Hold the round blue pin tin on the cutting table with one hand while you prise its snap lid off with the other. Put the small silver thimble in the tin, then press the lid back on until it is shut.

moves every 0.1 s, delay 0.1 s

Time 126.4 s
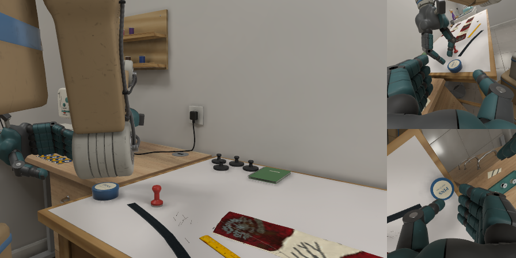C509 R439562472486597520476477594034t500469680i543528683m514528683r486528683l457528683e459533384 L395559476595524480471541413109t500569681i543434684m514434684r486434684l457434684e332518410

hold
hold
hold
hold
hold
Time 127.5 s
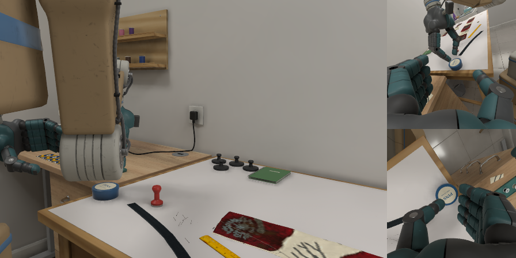C509 R437562469485597519476478595034t500469680i543528683m514528683r486528683l457528683e456533382 L391558477595524481472541413109t500569681i543434684m514434684r486434684l457434684e329517411

R498501499498500498500
R496506498495500495500
R495510498492500493500
R495512497491500492500
R496512498491500493500
R498511499493500494500
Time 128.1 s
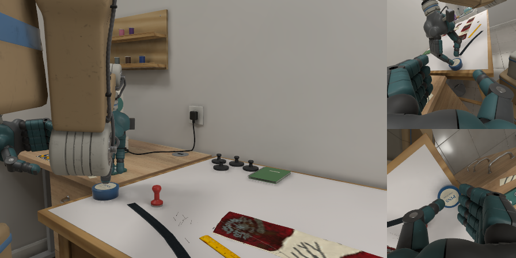C509 R435567468493599508475490596034t500469680i543528683m514528683r486528683l457528683e449532387 L391558477595524481472541413109t500569681i543434684m514434684r486434684l457434684e329517411

R500510499496500495500
R500508499
R500507498
R501508499
R501511499
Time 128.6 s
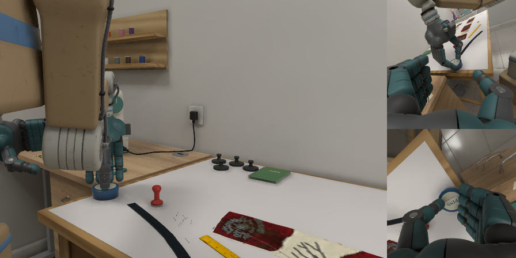C509 R435572468500600501474499597034t500469680i543528683m514528683r486528683l457528683e445531390 L391557477595524481472541413109t500569681i543434684m514434684r486434684l457434684e329517411

R501513498
R501514498
R501515498m500501501r500501501
Rt500501500
Rt500504499i500500501m500500501r500500501l500500501
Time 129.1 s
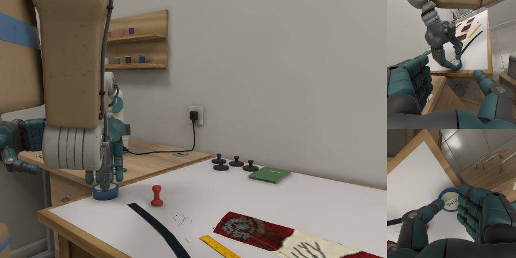C509 R434572469500600501474499597034t500468680i543527683m514527683r486527683l457527683e445531390 L391557477595524481472541413109t500569681i543434684m514434684r486434684l457434684e329516412

R502512498t500505499
R502506497t500506499
R502501497l500499500
R501496498i500499500m500499500r500499500
R501493497t500503500
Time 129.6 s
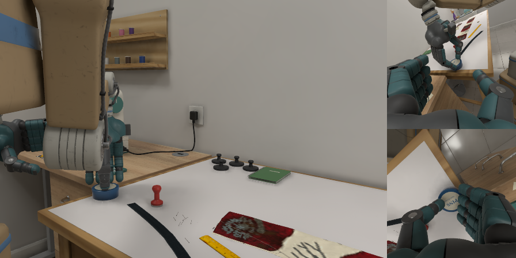C509 R434572469500600501474499597031t500470679i543527683m514527683r486527683l457527683e446531390 L391558478595524481472541413109t500569681i543434684m514434684r486434684l457434684e329517412

Rt500497501i500501500m500501500r500501500l500501500
R500496498
hold
Ri500501500m500501500r500501500l500501500
hold
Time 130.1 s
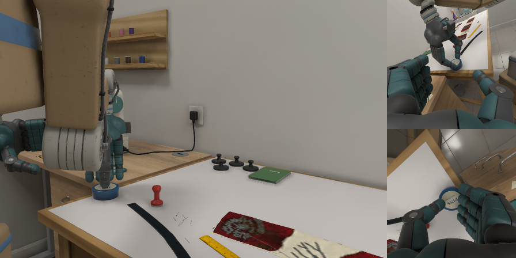C509 R435570468500600501474499597032t500470680i543528683m514528683r486528683l457528683e445531390 L391558477595524481472541413109t500569681i543434684m514434684r486434684l457434684e329517411

hold
R501499499
hold
R501499499
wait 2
Rt500497501i500503500m500503500r500503500l500503500
R500499500501500501500t500491501i500508500m500508500r500508500l500508500
R500499500502500501500t500486500i500513500m500513500r500513500l500513500
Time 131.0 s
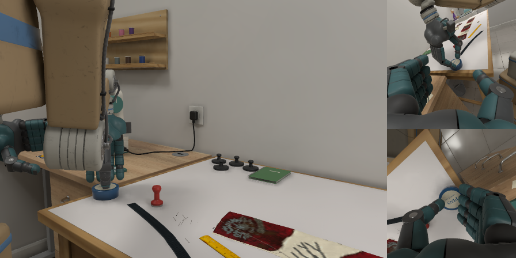C509 R435571468500600501474499597034t500469680i543529684m514529684r486529684l457529684e446531390 L391558477595524481472541413109t500569681i543434684m514434684r486434684l457434684e329517411

R500499499501500500500t500482500i500516500m500516500r500516500l500516500
Rt500480500i500518500m500518500r500518500l500518500
Rt500483500i500515500m500515500r500515500l500515500
hold
hold
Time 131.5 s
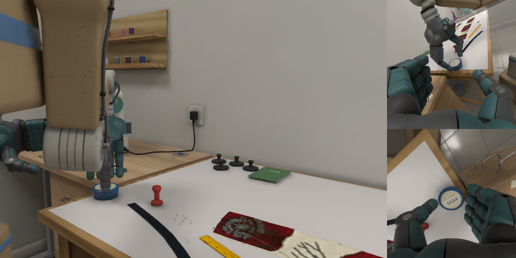C509 R435571469500600502474498597077t500449681i543551684m514551684r486551684l457551684e446531389 L391558477595524481472541413109t500569681i543434684m514434684r486434684l457434684e329517411

hold
hold
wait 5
R500500499
R500505499
R500510498
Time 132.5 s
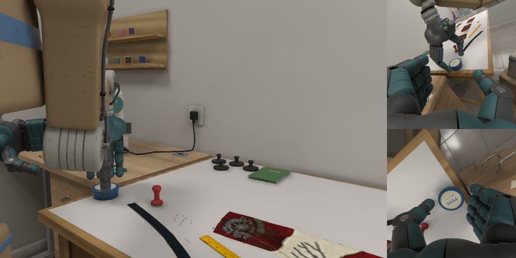C509 R435571469500600502474498597087t500442680i543555684m514555684r486555684l457555684e446531389 L391558477595524481472541413109t500569681i543434684m514434684r486434684l457434684e329517411

R500512498
R500511499
R500506499
hold
hold
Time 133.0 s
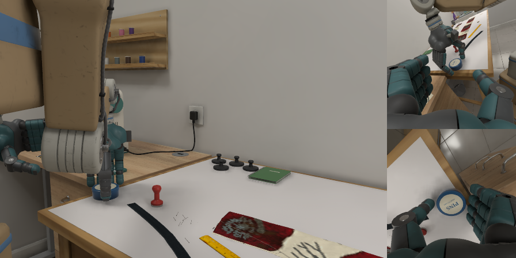C509 R435577469500600502474498597087t500442680i543555684m514555684r486555684l457555684e446531388 L391558477595524481472541413109t500569681i543434684m514434684r486434684l457434684e329517411

hold
Rt500505500i500495500m500495500r500495500l500495500
hold
Ri500495500m500495500r500495500l500495500
Rt500505500i500495500m500495500r500495500l500495500
Rt500505500i500495500m500495500r500495500l500495500
Rt500505500i500495500m500495500r500495500l500495500
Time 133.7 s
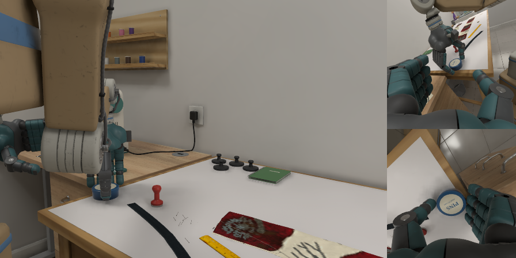C509 R435577469500600502474498597077t500447680i543550684m514550684r486550684l457550684e446532387 L391558477595524481472541413109t500569681i543434684m514434684r486434684l457434684e329517411

Rt500499500i500495500m500501500r500495500l500495500
Rt500499500i500495500m500501500r500500499l500495500
Ri500495500r500501500l500495500
Ri500495500l500495500
hold
Ri500495500l500495500
hold
Ri500499500l500495500
Rt500505500i500498500m500498500r500498500l500498500
Rt500510499i500496499m500496499r500496499l500496499
Rt500514498i500494499m500494499r500494499l500494499
hold
Rt500513498i500494499m500493499r500493499l500494499
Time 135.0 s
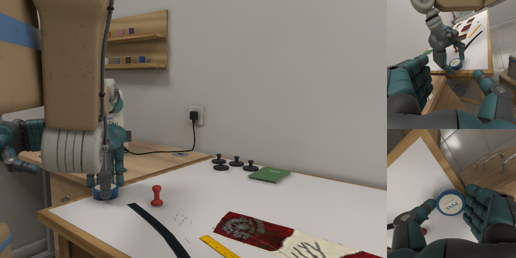C509 R435577469500600502474498597072t500447680i543545684m514545684r486545684l457545684e446532387 L391558477595524481472541413109t500569681i543434684m514434684r486434684l457434684e329517411

hold
Rt500513499
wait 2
R501487499504500504500
R503477500509500507500
R516475506511500506500
